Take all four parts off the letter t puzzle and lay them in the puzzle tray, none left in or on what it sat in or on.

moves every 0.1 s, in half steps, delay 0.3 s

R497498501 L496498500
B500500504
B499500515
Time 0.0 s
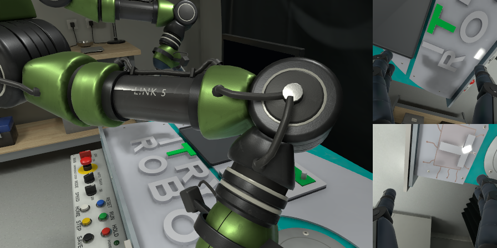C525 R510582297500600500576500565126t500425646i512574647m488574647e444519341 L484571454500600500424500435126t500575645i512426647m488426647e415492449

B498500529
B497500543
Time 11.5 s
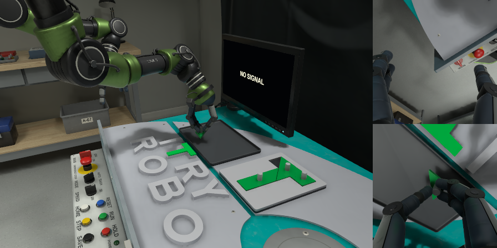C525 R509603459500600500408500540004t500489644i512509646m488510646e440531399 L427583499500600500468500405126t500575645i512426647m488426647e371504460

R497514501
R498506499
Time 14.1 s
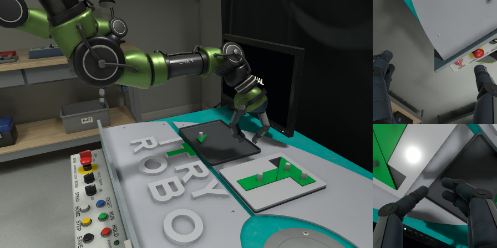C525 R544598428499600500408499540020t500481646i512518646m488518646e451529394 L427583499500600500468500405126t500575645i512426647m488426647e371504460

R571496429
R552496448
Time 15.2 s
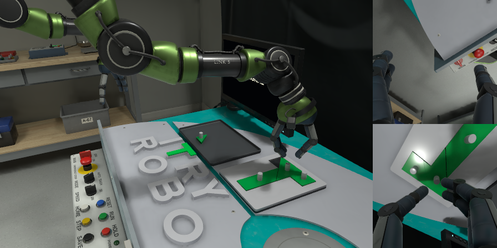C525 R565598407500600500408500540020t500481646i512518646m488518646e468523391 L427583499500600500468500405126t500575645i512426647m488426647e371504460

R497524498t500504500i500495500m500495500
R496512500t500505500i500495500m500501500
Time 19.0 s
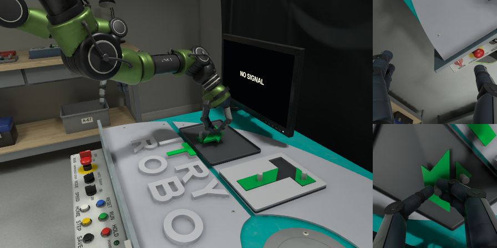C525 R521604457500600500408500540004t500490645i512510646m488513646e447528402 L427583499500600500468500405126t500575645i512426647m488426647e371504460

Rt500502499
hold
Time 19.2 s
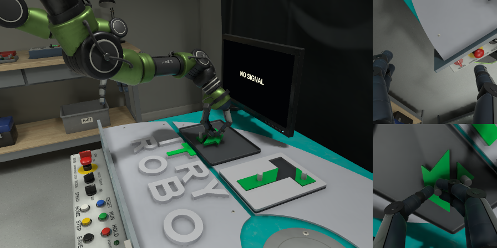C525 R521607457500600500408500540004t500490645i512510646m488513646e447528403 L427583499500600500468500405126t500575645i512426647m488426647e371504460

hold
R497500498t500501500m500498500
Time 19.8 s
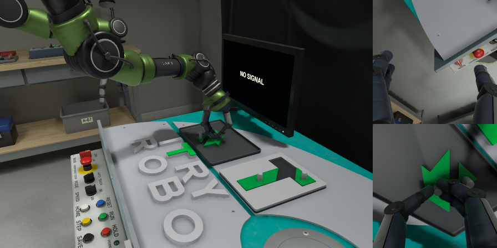C525 R521608457500600500408500540004t500491644i512510646m488513647e448528403 L427583499500600500468500405126t500575645i512426647m488426647e371504460

R498474499t500495500i500505500m500505500
R497460498t500493501i500505501
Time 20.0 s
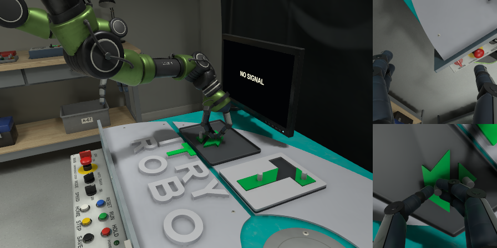C525 R521608457500600500408500540005t500490645i512510646m488514647e448528403 L427583499500600500468500405126t500575645i512426647m488426647e371504460

R499450497t500494501i500504501m500502500
R511452483i500503501
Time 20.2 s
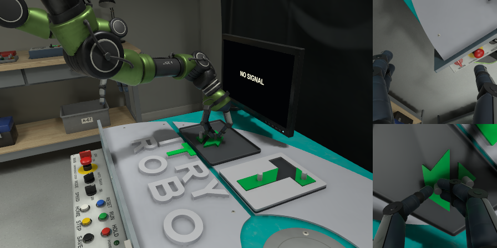C525 R521608457500600500408500540008t500489645i512512646m488515647e447528403 L427583499500600500468500405126t500575645i512426647m488426647e371504460

R527460465t500497500
R548476438i500502500
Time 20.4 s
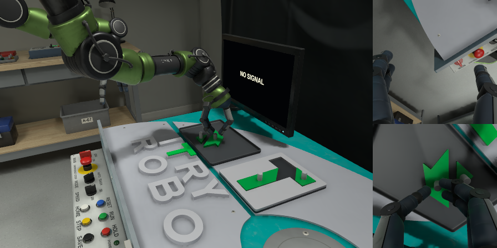C525 R521604457500600500408500540016t500484645i512516646m488518647e447528402 L427583499500600500468500405126t500575645i512426647m488426647e371504460

R568486418
R580494404
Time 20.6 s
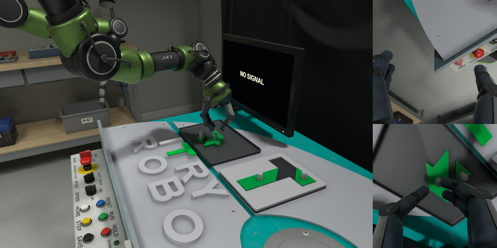C525 R522600456500600500408500540019t500482646i512517646m488519647e446529401 L427583499500600500468500405126t500575645i512426647m488426647e371504460

R583496399
R581498398
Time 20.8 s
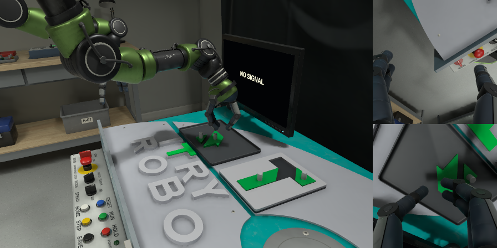C525 R525598452500600500408500540020t500481645i512518647m488519647e447529400 L427583499500600500468500405126t500575645i512426647m488426647e371504460

R581498398
R581498398
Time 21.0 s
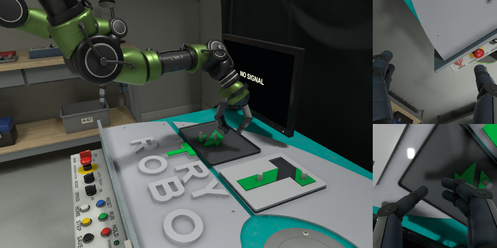C525 R534598442499600500408499540021t500480645i512519646m488519647e449529398 L427583499500600500468500405126t500575645i512426647m488426647e371504460

R583498399
R583498399
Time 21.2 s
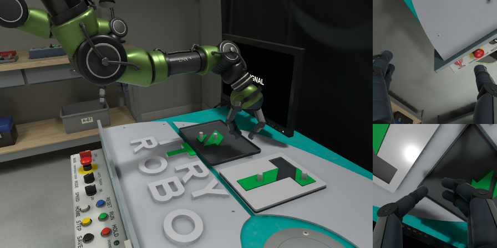C525 R542598433499600500408499540021t500480645i512519646m488519647e451529396 L427583499500600500468500405126t500575645i512426647m488426647e371504460

R582498400
R582498400
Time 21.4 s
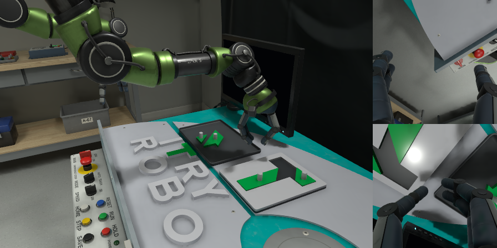C525 R549598424499600500408499540021t500480645i512519646m488519647e455528394 L427583499500600500468500405126t500575645i512426647m488426647e371504460

R577496404
R564496417
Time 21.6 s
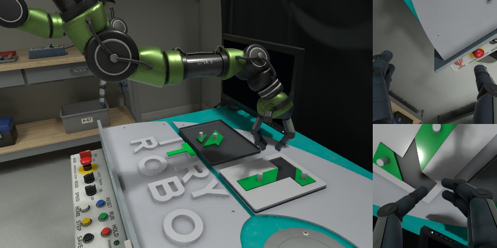C525 R557598415499600500408499540021t500480645i512519646m488519647e460526392 L427583499500600500468500405126t500575645i512426647m488426647e371504460

R546496439
R524498466
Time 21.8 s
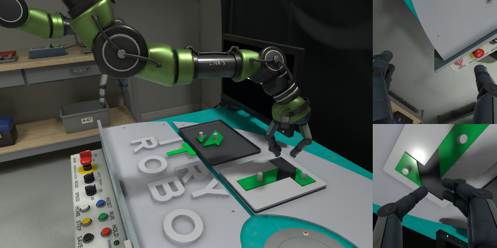C525 R564598407499600500408499540021t500480645i512519646m488519647e465524391 L427583499500600500468500405126t500575645i512426647m488426647e371504460

R510498485
hold
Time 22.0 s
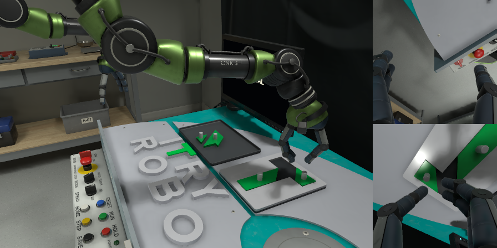C525 R570598400499600500408499540021t500480645i512519646m488519647e470521389 L427583499500600500468500405126t500575645i512426647m488426647e371504460

hold
hold
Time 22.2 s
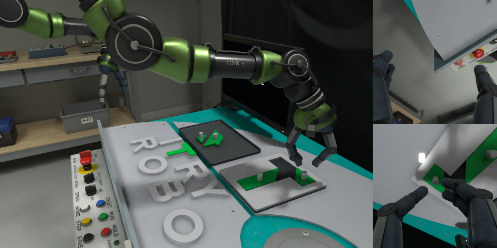C525 R572598397499600500408499540021t500480645i512519646m488519647e473520388 L427583499500600500468500405126t500575645i512426647m488426647e371504460

R498512499
R499528497t500502500i500498500m500498500
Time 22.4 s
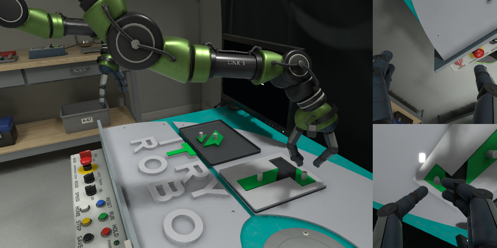C525 R572598397500600500408500540021t500480645i512519646m488519647e474520388 L427583499500600500468500405126t500575645i512426647m488426647e371504460

R499540497t500503499m500497499
R498542499t500503500i500497500m500496500
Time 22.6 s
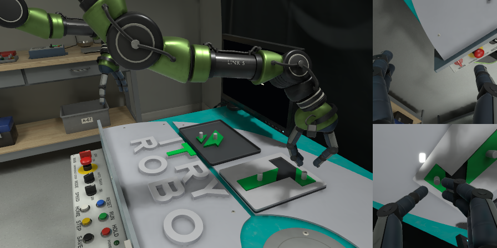C525 R572598397500600500408500540021t500480645i512519646m488519647e474520388 L427583499500600500468500405126t500575645i512426647m488426647e371504460

R498534499t500504500i500496500m500495500
R496524500i500496500
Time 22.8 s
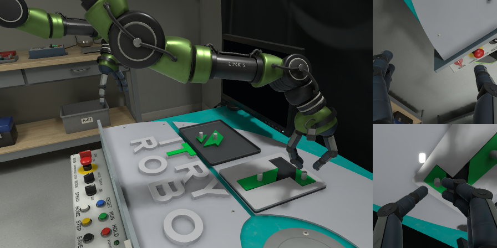C525 R573601396500600500408500540020t500481645i512518646m488518647e475519388 L427583499500600500468500405126t500575645i512426647m488426647e371504460

R498510499t500504500i500495500m500495500
R497502498t500504500i500495500m500500499
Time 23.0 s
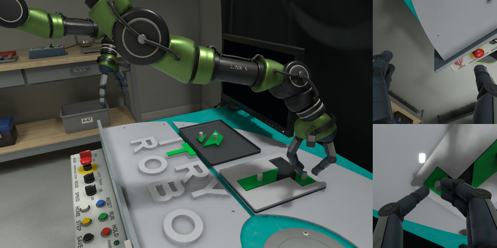C525 R573605396500600500408500540016t500483645i512517646m488516646e477518388 L427583499500600500468500405126t500575645i512426647m488426647e371504460

Rt500501500i500499500m500499499
Rt500502499i500499499m500497499
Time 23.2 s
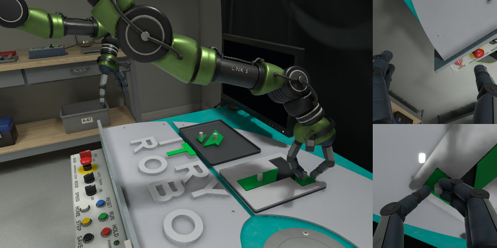C525 R573607397500600500408500540012t500485645i512514646m488514647e478516388 L427583499500600500468500405126t500575645i512426647m488426647e371504460

Rt500501499
Rt500502499i500498499m500495499
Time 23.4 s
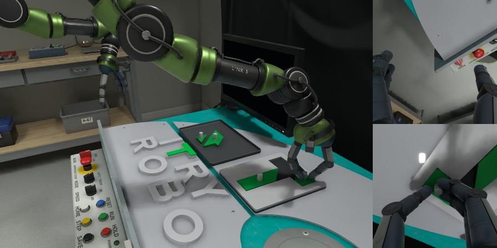C525 R573608397500600500408500540008t500487645i512512647m488513647e479516388 L427583500500600500468500405126t500575645i512426647m488426647e371504460

Rm500496499
hold
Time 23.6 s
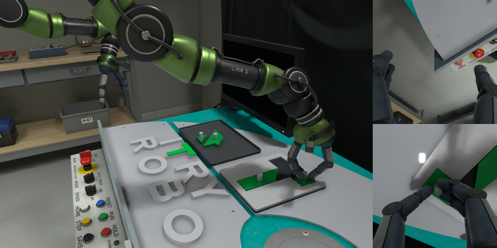C525 R573608397500600500408500540007t500488645i512512646m488513646e479516388 L427583499500600500468500405126t500575645i512426647m488426647e371504460

R498498499t500501500
R497498501
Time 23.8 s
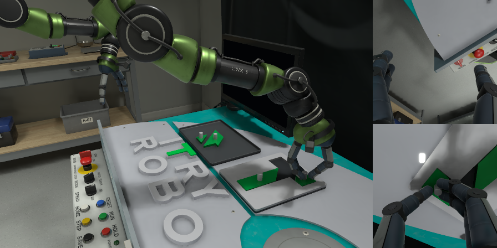C525 R573608397500600500408500540006t500489644i512511646m488512646e479516388 L427583499500600500468500405126t500575645i512426647m488426647e371504460

R497494501
R497486501
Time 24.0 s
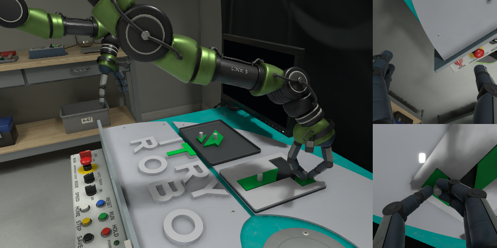C525 R573608397500600500408500540005t500489644i512510646m488512646e479516388 L427583499500600500468500405126t500575645i512426647m488426647e371504460

R497476501
R496466500
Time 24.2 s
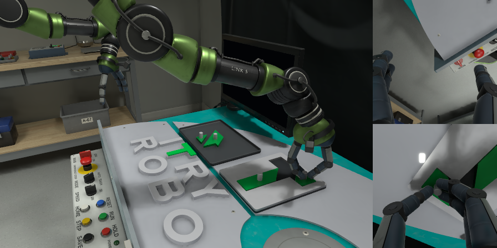C525 R573608397500600500408500540004t500489644i512510646m488512646e479516389 L427583499500600500468500405126t500575645i512426647m488426647e371504460

R489462510
R478464527m500498500
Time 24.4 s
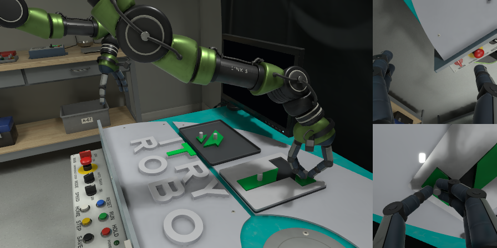C525 R573607397500600500408500540004t500489644i512510645m488511646e478517388 L427583499500600500468500405126t500575645i512426647m488426647e371504460

R462476556
R447486585
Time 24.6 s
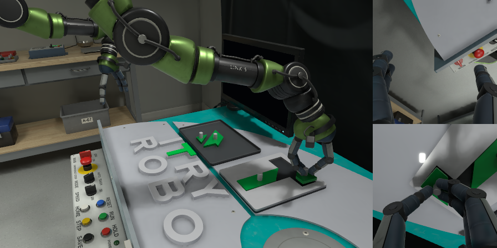C525 R573604397500600500408500540004t500489644i512510645m488511646e477518388 L427583499500600500468500405126t500575645i512426647m488426647e371504460

R432494604
R427496612
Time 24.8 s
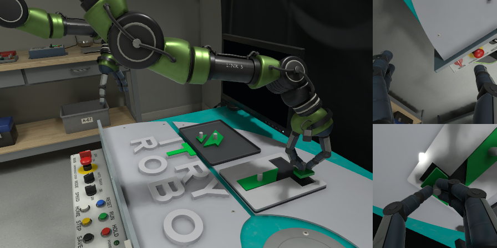C525 R571601400500600500408500540004t500489644i512510645m488511646e474519388 L427583499500600500468500405126t500575645i512426647m488426647e371504460

R426496614
R426498614
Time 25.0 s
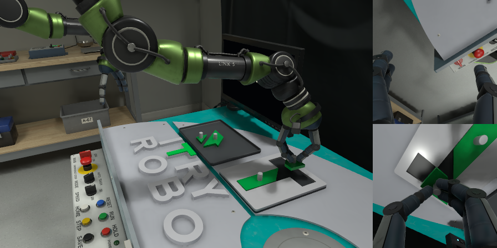C525 R566600408500600500408500540004t500489644i512510645m488511647e470521390 L427583499500600500468500405126t500575645i512426647m488426647e371504460

R426500614
R426502614
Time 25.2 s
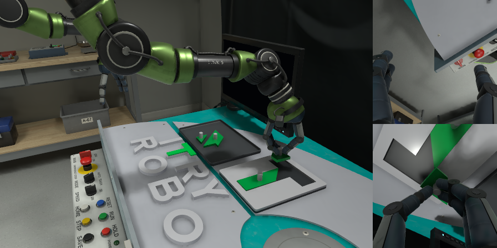C525 R560600418500600500408500540004t500489644i512510645m488511647e466523393 L427583500500600500468500405126t500575645i512426647m488426647e371504460

R428504613
R428506613
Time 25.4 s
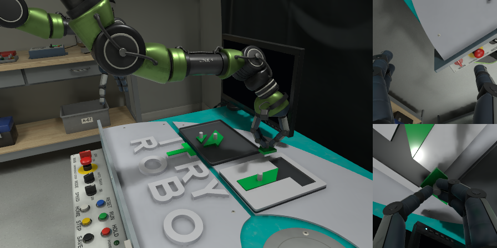C525 R553600428500600500408500540004t500489644i512510645m488511647e462524396 L427583500500600500468500405126t500575645i512426647m488426647e371504460

R438506598
R449504577
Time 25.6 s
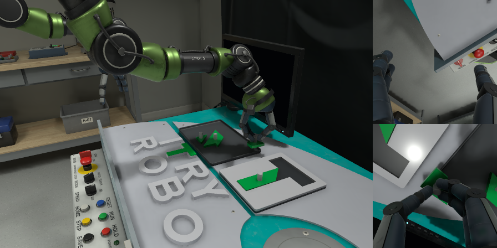C525 R547601438500600500408500540004t500489644i512510645m488511647e460525399 L427583499500600500468500405126t500575645i512426647m488426647e371504460

R467502545
R482500522
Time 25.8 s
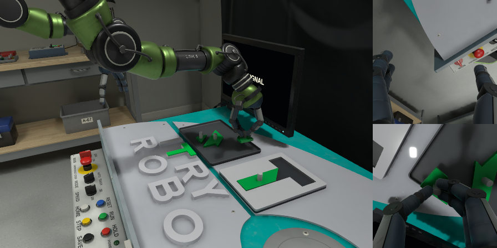C525 R541601448500600500408500540004t500489644i512510645m488511647e458524403 L427583499500600500468500405126t500575645i512426647m488426647e371504460

hold
hold
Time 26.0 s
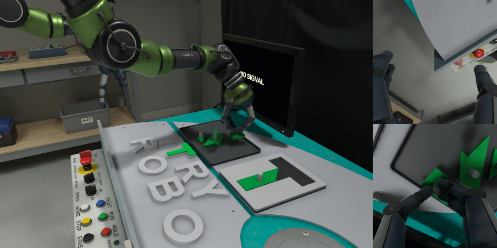C525 R537602454500600500408500540004t500489644i512510645m488511647e457524406 L427583500500600500468500405126t500575645i512426647m488426647e371504460

hold
R498498499
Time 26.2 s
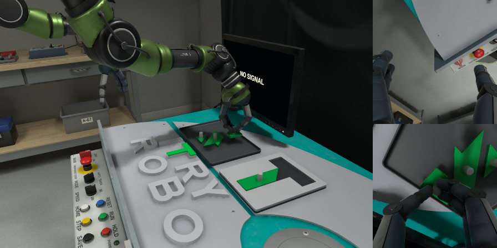C525 R536602456500600500408500540004t500489644i512510645m488511647e457523407 L427583500500600500468500405126t500575645i512426647m488426647e371504460

R498508499i500500501
R498516499
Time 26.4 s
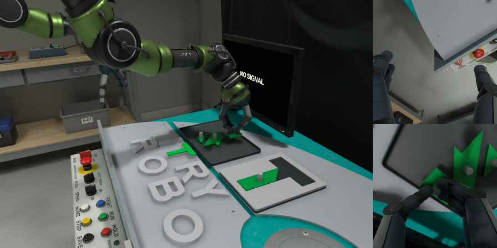C525 R536602456500600500408500540004t500489644i512510645m488511647e457523407 L427583499500600500468500405126t500575645i512426647m488426647e371504460

R498524499m500497499
R498522499t500502500i500499500
R498518499i500499499
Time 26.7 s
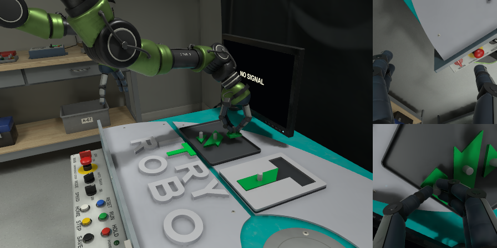C525 R536603456500600500408500540004t500489644i512510646m488511647e457523408 L427583499500600500468500405126t500575645i512426647m488426647e371504460

R498512499
Rm500497499
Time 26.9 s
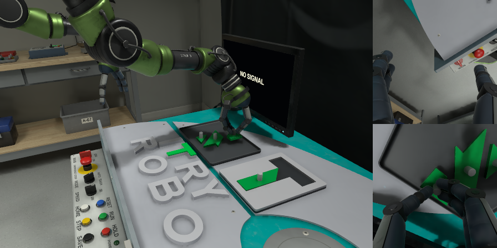C525 R536604456500600500408500540004t500489644i512510646m488511647e458523408 L427583499500600500468500405126t500575645i512426647m488426647e371504460

Rt500502499i500499500
hold
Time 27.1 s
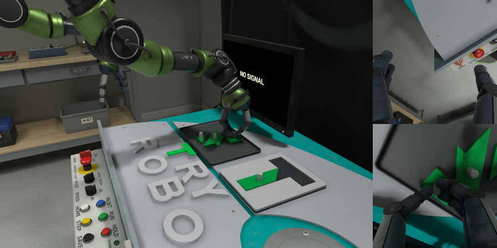C525 R536607456500600500408500540004t500489645i512510646m488510647e459522409 L427583499500600500468500405126t500575645i512426647m488426647e371504460

hold
R497498498t500501500m500498500
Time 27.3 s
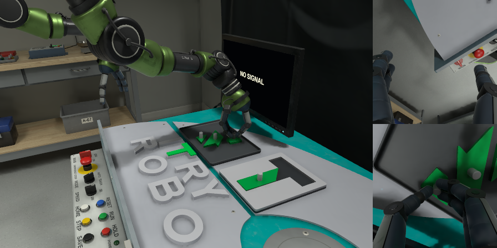C525 R536608456500600500408500540004t500489645i512510646m488510647e459522409 L427583499500600500468500405126t500575645i512426647m488426647e371504460

R497500498t500500501i500500499m500499500
Rt500498500i500502500m500502500
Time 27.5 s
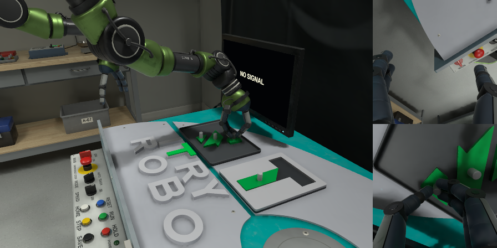C525 R536608456500600500408500540003t500489645i512510646m488510647e459522409 L427583499500600500468500405126t500575645i512426647m488426647e371504460

R497494501t500497500i500503500m500503500
R497486501t500496499i500505500m500505499
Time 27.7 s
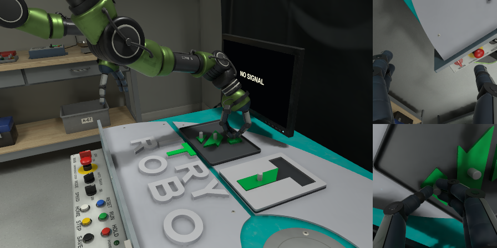C525 R536608456500600500408500540004t500489645i512510646m488510647e459522409 L427583499500600500468500405126t500575645i512426647m488426647e371504460

R498474499t500494500i500507500m500507500
R497460498t500494500
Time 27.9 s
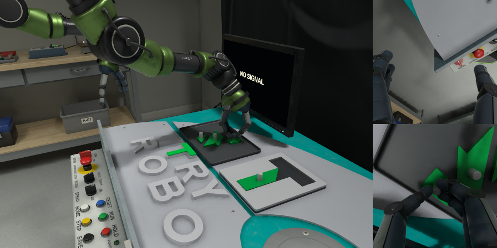C525 R536608456500600500408500540004t500489645i512510646m488511647e459522409 L427583499500600500468500405126t500575645i512426647m488426647e371504460

R497450493i500504501
R498452480
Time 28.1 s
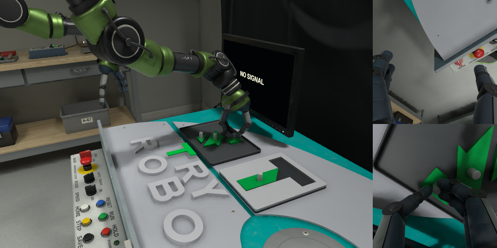C525 R536608457500600500408500540009t500487645i512512646m488513647e459522409 L427583499500600500468500405126t500575645i512426647m488426647e371504460

R504460460
R507476429
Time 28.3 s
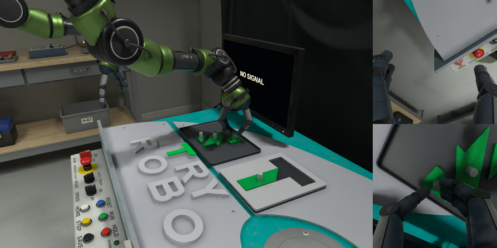C525 R536605457500600500408500540016t500483645i512516646m488517647e458523408 L427583499500600500468500405126t500575645i512426647m488426647e371504460

R510486405
R511496389
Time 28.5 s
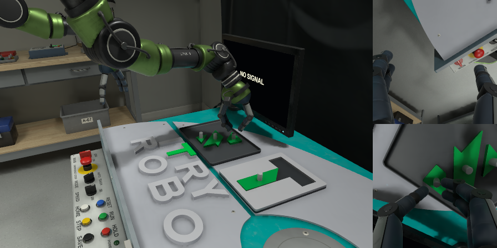C525 R536601456500600500408500540019t500481645i512518646m488518647e456524407 L427583499500600500468500405126t500575645i512426647m488426647e371504460

R513496385
R512498384
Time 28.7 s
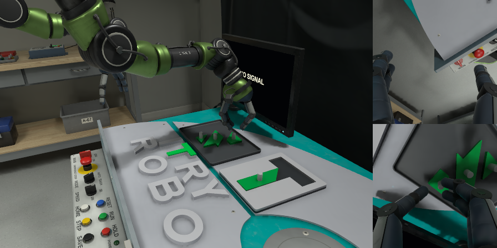C525 R537598451500600500408500540020t500481645i512518647m488518647e455526403 L427583499500600500468500405126t500575645i512426647m488426647e371504460

R512498384
R512498384
